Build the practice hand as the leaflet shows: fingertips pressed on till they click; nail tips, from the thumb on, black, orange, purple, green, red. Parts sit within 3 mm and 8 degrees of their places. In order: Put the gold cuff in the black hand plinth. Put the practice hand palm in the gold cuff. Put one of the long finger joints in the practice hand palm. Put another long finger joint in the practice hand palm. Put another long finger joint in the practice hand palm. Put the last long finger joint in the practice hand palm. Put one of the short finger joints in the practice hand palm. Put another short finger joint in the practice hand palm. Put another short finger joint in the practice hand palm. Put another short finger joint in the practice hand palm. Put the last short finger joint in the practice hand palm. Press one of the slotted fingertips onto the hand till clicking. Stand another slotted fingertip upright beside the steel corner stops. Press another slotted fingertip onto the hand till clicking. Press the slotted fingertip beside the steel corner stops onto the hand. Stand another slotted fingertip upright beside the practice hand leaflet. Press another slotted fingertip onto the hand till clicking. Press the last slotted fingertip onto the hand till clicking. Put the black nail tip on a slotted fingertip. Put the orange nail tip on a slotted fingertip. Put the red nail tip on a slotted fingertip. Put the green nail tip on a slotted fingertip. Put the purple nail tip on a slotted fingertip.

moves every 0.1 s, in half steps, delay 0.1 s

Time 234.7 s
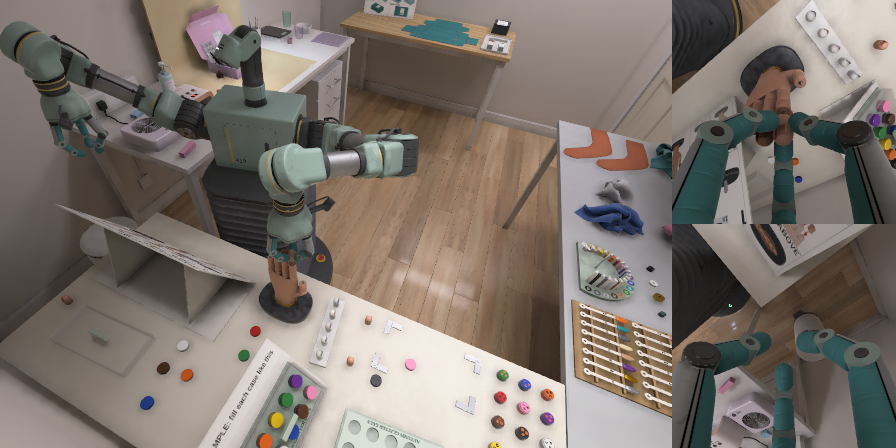C547 R351631428500600500400500501027t500478647i519510646m481511646e316598483 L485651363500600500587500451012t500513646i513494646m488493646e541607403

L502514501
L502510501
L500508503
hold
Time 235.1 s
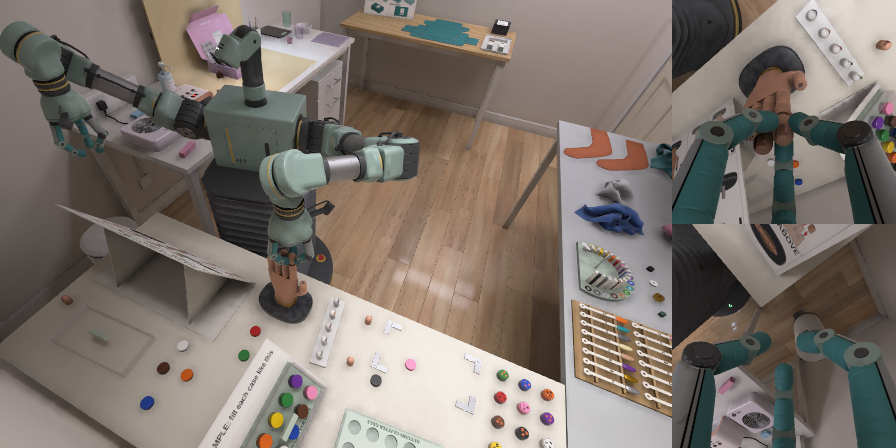C547 R351631428500600500400500501027t500478647i519510646m481511646e316598483 L485653363500600500587500451012t500513646i513493646m488493646e541609402

hold
hold
L503510503499508502500t500478487i472516479m527515480
L503514503497514503500t500477485i470516476m529516478
L504518501497518503500i470517476
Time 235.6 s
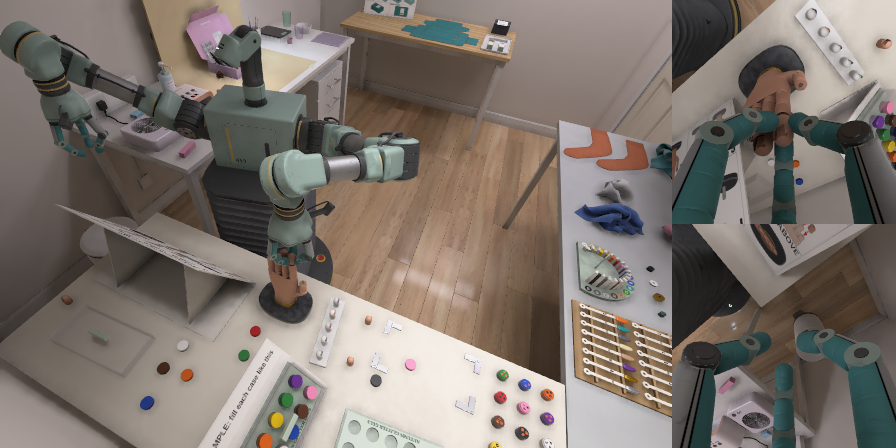C547 R351631428500600500400500501027t500478647i519510646m481511646e316598483 L485653363500600499586500450011t500513645i513493646m488493645e542609402

L504522501499516502500
L504522501500502500500
L503520503502484501500
L502518501503472500500m529517477
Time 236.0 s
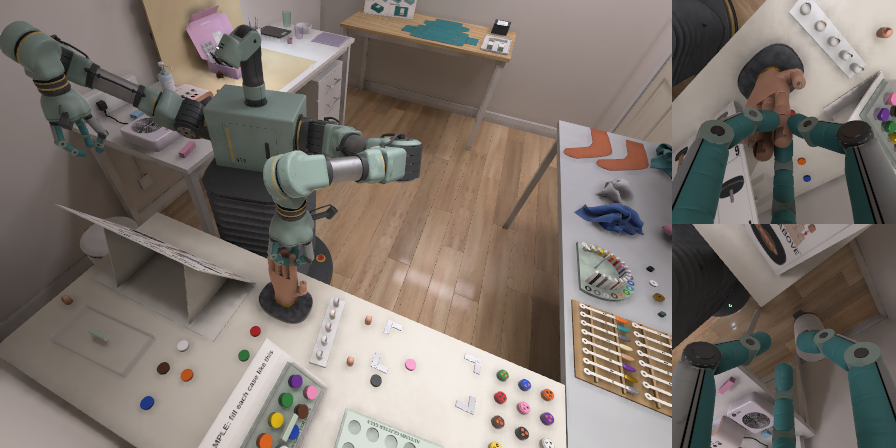C547 R351631428500600500400500501027t500478647i519510646m481511646e316598482 L485655363499600498583500445010t500512644i513495645m488493645e543610403

L503512503503468500500
hold
L502512504500492500500
L500512503500508500500i468513477m527519478
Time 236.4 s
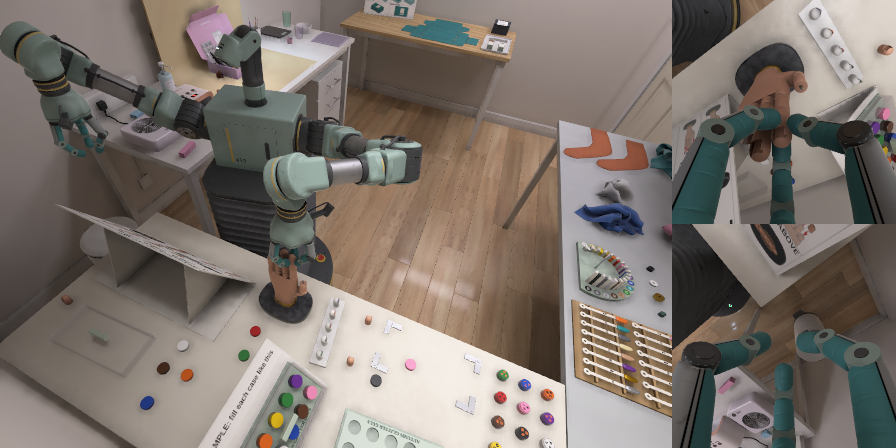C547 R351631428500600500400500501027t500478647i519510646m481511646e316598482 L485655363498600498590501457011t500512644i514496645m489491645e543611402

L502512501500522500500
L502512501501530498500
L503512503501530498500i467512477m527520478
L503512503501522498500
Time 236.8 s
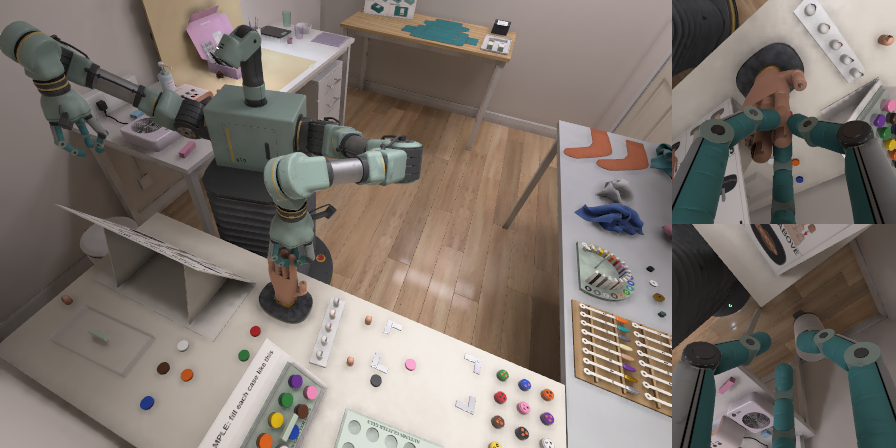C547 R351631428500600500400500501027t500478647i519510646m481511646e316598482 L485655363498600497585500448010t500512644i514495645m489492645e544611402

hold
hold
L502512501i469515477m528517478
hold
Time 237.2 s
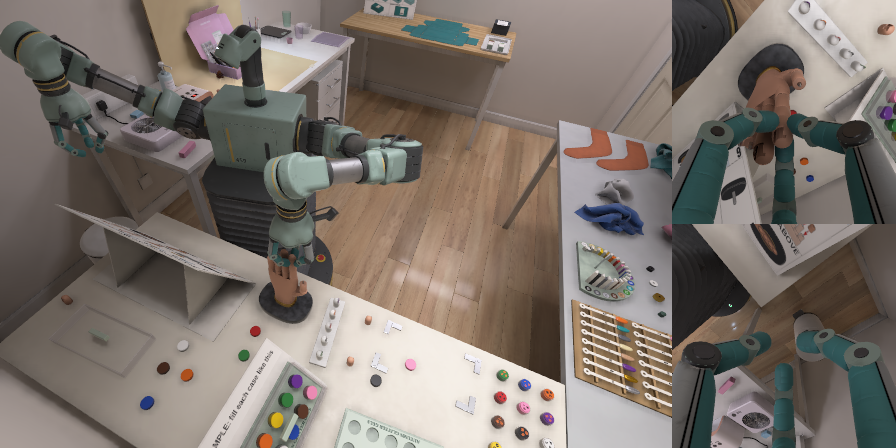C547 R351631428500600500400500501027t500478647i519510646m481511646e316598482 L485655363498600497581500442010t500512644i513494645m488493645e544611403

hold
L503506503
L503502503
L500498503501492498500
L500496503501486498500
L500496503500482500500
L500496503500482500500t500483491i476512484m523513485
